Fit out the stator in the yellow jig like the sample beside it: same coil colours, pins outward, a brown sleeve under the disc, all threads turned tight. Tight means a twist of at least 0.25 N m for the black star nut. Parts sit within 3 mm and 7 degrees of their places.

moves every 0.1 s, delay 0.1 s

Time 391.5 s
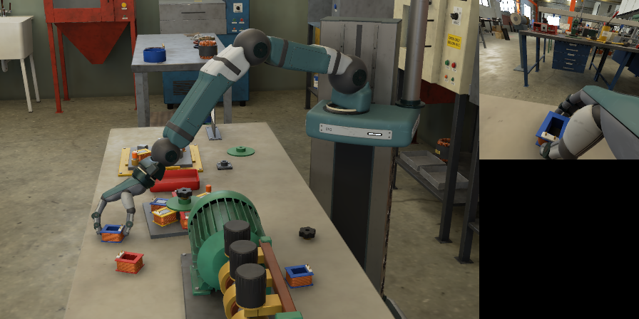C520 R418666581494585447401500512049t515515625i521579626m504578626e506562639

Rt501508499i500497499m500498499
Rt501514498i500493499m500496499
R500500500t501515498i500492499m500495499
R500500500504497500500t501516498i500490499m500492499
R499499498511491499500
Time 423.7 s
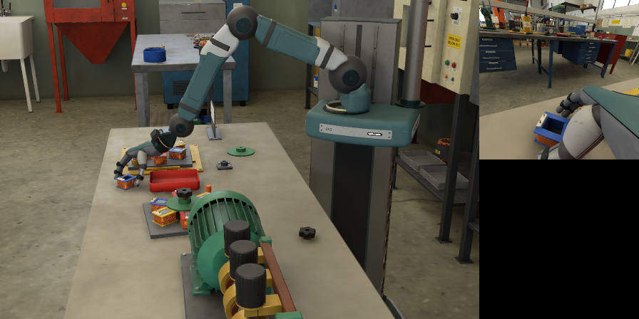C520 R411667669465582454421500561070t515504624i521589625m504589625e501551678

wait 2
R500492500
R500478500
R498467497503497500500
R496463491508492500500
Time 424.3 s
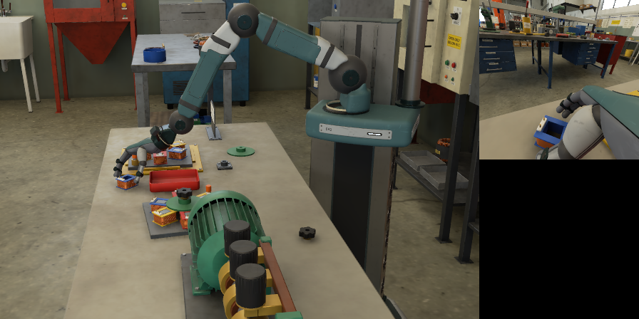C520 R411660669465582455420500561070t515504624i521589625m504589625e504545678

R492468482514484500500
R488478474521477501500
R486487469524473501500
R486492469525473502500
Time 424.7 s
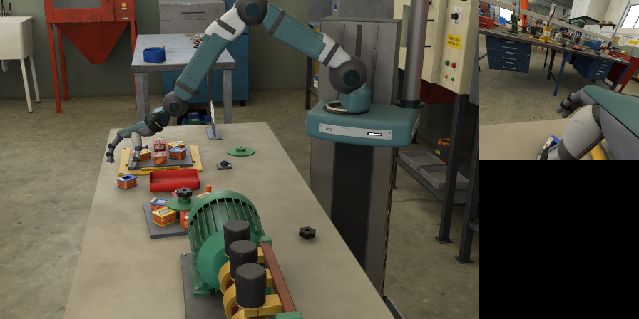C520 R407649662475591468407487536070t515504624i521589625m504589625e507540673

R486494468525472503500
R486495468526472503500
R486497468526472503500
R486500468525472504500
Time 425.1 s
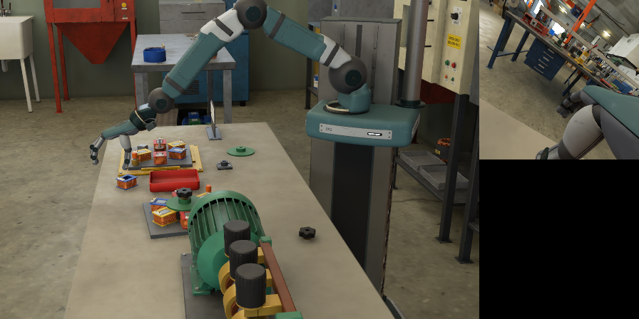C520 R402647649479598496403479488070t515504624i521589625m504589625e505544667

R486504468525472505500
R486509468525472506500
R487512468524473506500
R487513468523475506500
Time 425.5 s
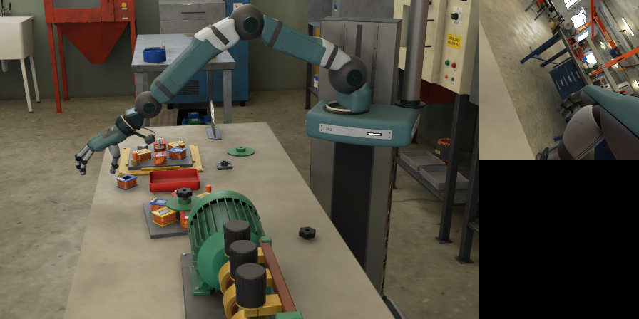C520 R395649637468592522419485443070t515504624i521589625m504589625e502552660

R489513472519478505500
R492512477515483504500
R495508485510489503500
R498503493504495502500
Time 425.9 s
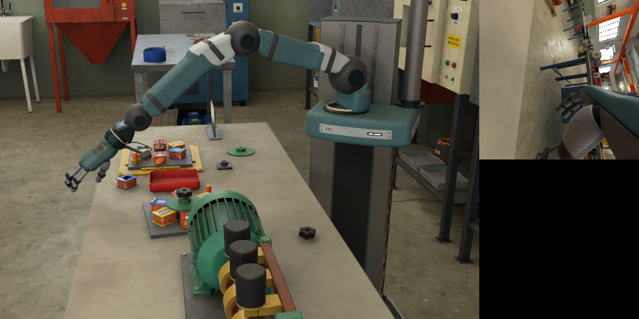C520 R390654627454582534440499420070t515504624i521589625m504589625e500561655

hold
R501500500
hold
B497500495
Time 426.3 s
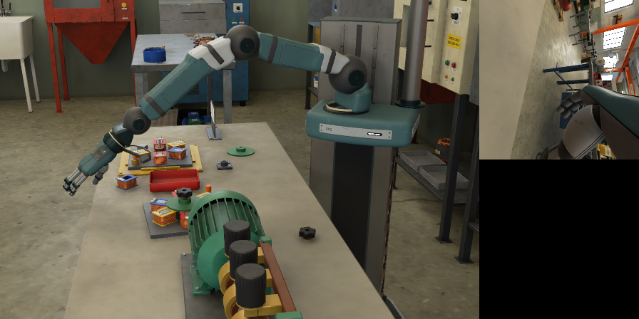C520 R390654626453581534442500419070t515504624i521589625m504589625e500561655

B486500481
R500499502 B473501462
B462502447
R500499502 B458502442
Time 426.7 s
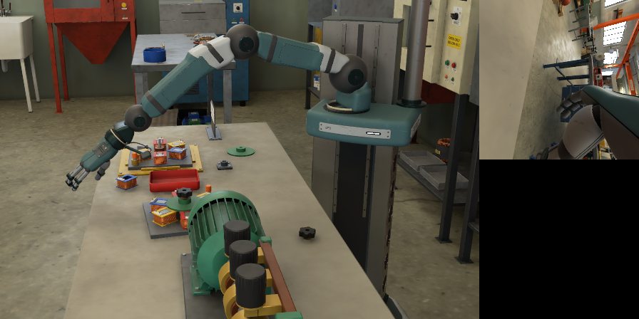C520 R388654648455581538435500424070t515504624i521589625m504589625e501561672

B461502447
B470501458
B483501476
R500500498 B491500498
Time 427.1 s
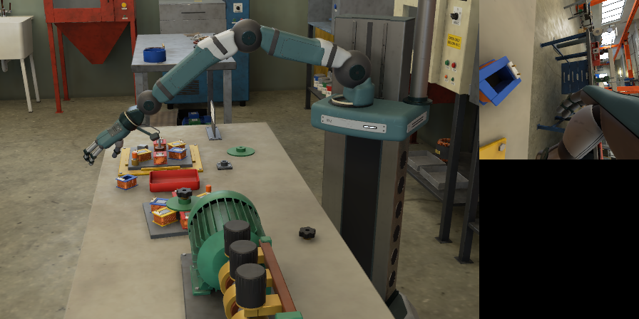C520 R391654691461581543425500434070t515504624i521589625m504589625e504562695

R500501497 B486500519
B474499539
R502498502 B462498553
B458498558
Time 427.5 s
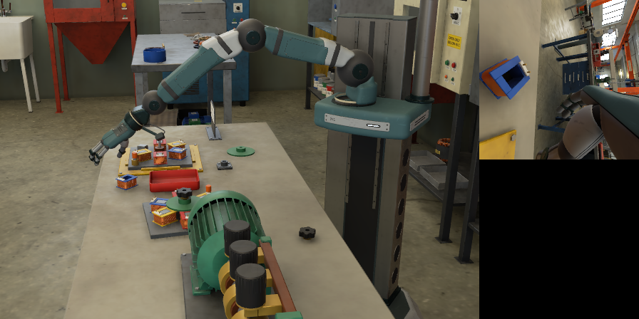C520 R397655682458581540430500428070t515504624i521589625m504589625e512561694

R500500499 B461498552
B470499540
B483500522
R499500500
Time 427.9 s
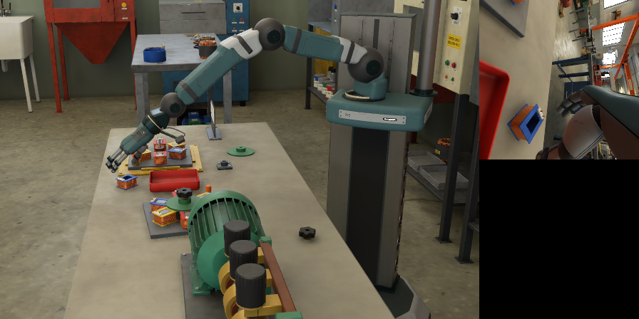C520 R411654668453581534441500419070t515504624i521589625m504589625e522561696

R498501500
hold
hold
hold
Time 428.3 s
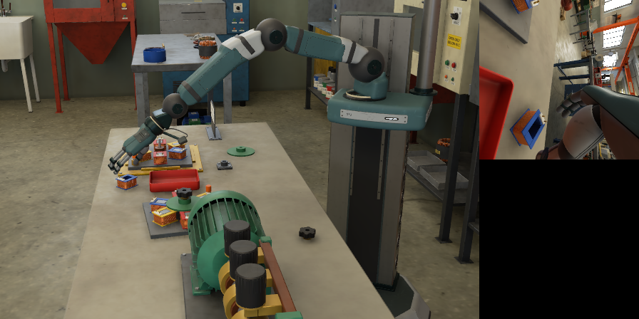C520 R411654668453581534441500419070t515504624i521589625m504589625e521561696

hold
R500508501
R500514501
R500511501
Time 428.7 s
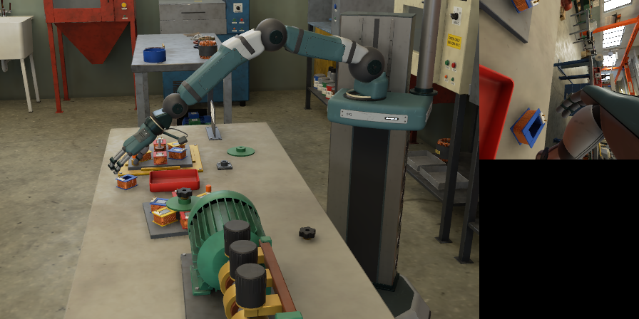C520 R411657668453581534441500419070t515504624i521589625m504589625e521564696

hold
hold
hold
R500508500
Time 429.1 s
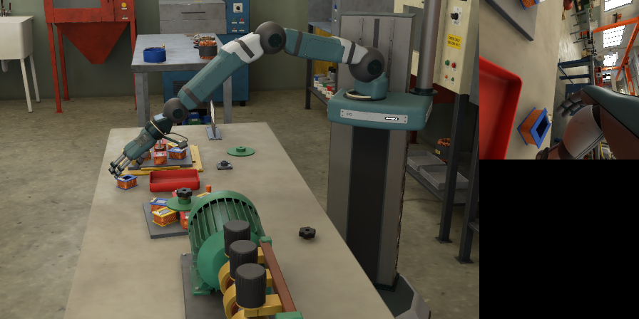C520 R411658668453581534441500419070t515504624i521589625m504589625e521564696

R500516500
R500519500
R500517500
R500511500
